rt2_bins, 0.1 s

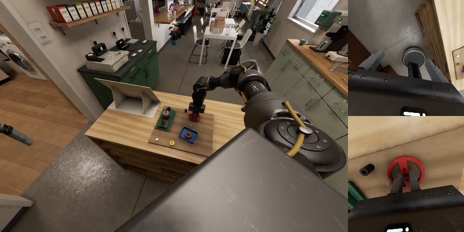R 503 -510 25, 0 0 -100, -77 -64 0, 18. L 549 315 360, 0 0 -100, 0 -100 0, 110. Head -35 49. Camera 114 -44 713, 54 -37 -76, -57 -82 0

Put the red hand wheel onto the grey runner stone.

0 128 128 131 128 128 128 255 128 128 128 128 128 128 0 128 128
